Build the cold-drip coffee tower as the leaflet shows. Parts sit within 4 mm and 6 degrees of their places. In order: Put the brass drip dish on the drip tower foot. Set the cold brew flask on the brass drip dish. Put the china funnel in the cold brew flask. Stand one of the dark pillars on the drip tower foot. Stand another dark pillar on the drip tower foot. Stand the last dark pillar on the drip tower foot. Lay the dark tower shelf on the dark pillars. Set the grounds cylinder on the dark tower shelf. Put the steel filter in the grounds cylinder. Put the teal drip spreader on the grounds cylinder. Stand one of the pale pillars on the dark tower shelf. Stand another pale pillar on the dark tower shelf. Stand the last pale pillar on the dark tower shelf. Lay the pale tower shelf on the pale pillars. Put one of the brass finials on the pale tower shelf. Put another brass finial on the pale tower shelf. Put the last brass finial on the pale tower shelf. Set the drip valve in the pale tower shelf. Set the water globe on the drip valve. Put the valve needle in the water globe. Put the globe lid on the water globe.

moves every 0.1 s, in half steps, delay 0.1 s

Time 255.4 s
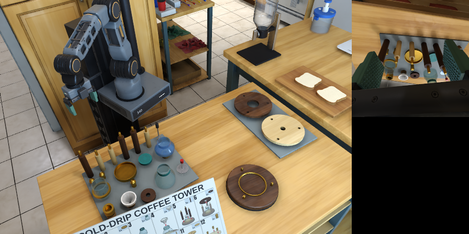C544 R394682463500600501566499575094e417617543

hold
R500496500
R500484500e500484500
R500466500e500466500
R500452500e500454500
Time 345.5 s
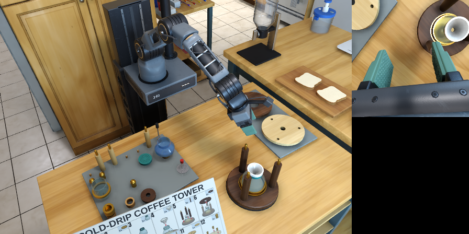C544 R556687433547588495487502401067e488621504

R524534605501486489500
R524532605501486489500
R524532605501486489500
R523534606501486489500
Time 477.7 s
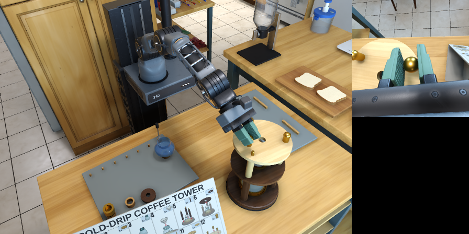C544 R545656386551558437422500438022e485632493

R503520500
hold
hold
R498510501
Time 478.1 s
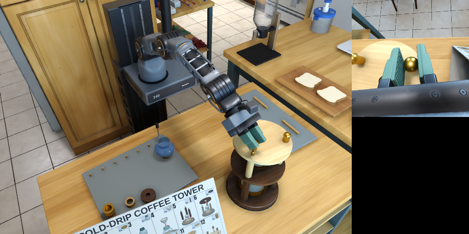C544 R549660385551558436422500438022e486634493

R500520503
R500526503
R500524500
R500524500
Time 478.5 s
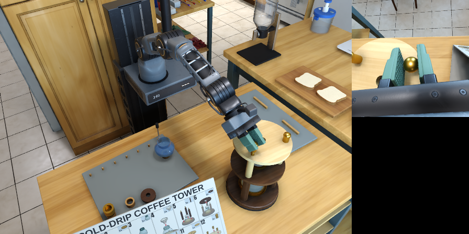C544 R549663385551558436422500438022e486634493

R500522500
R500514500
hold
hold
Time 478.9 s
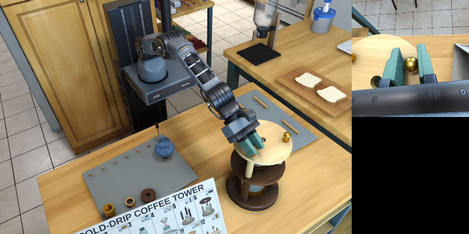C544 R549668385551558436422500438022e486634493

hold
R498500501500500500514
hold
hold
hold
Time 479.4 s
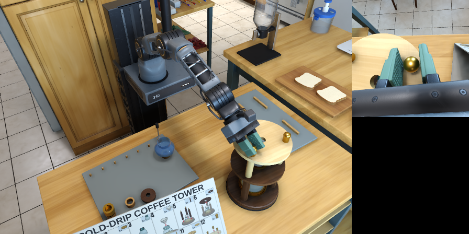C544 R549668386551558436422501438027e486634493

hold
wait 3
R500476500
R499450498500500500521
R489436499
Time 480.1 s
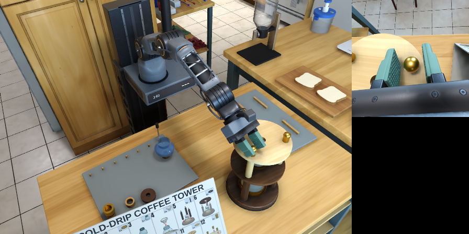C544 R549668386551558436422501438036e486634493

R472444497503502500500
R440476493
R411514490503504503500
R396538487503504503500
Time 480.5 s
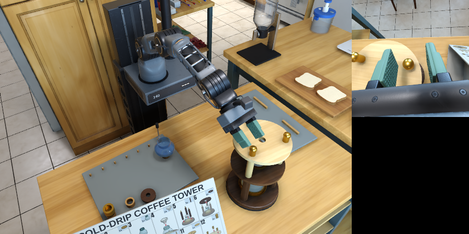C544 R543656385551558437421501438050e483630493

R395542489504504502500
R395542489504504502500
R393540490504504502500
R393542490503504503500
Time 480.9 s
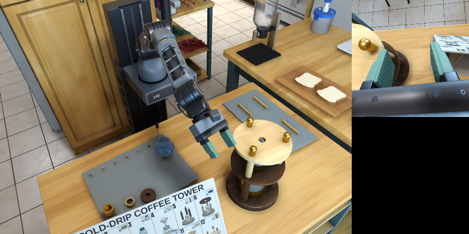C544 R521664383548561436420501441057e473624494

R396540490503504503500
R396542490505504503500
R395542489505504503500
R395542489504504502500
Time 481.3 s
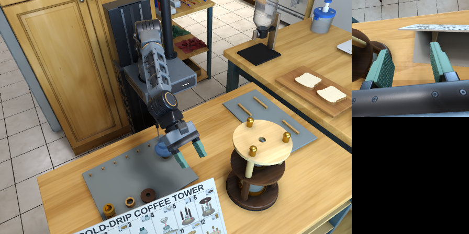C544 R500672381545563437418501443057e464622494

R393542490503504503500
R393540490503504503500
R396540490504504502500
R395542489504506502500
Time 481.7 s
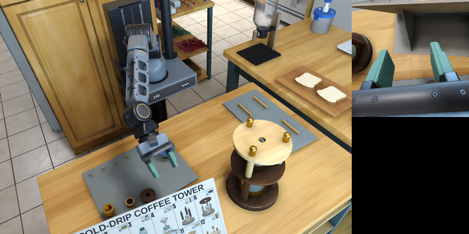C544 R478681378542565437416501445057e456625491

R395542489503506503500
R396540490503504503500
R396540490504504502500
R396540490504504502500
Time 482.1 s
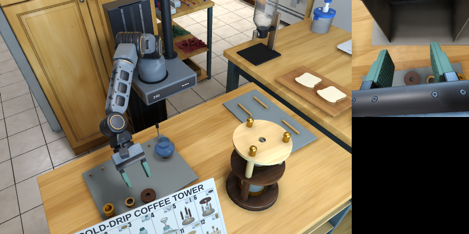C544 R459688376539567437415501448057e446631488

R399542490503504503500
R407548491503504503500
R417556494504504502500
R438568494504504502500
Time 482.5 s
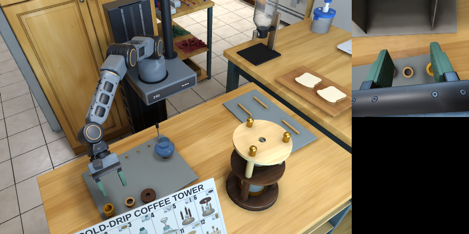C544 R435698374537569438413501450057e437641484

R458574496
R480568498501502502500
R492554499
R499528498
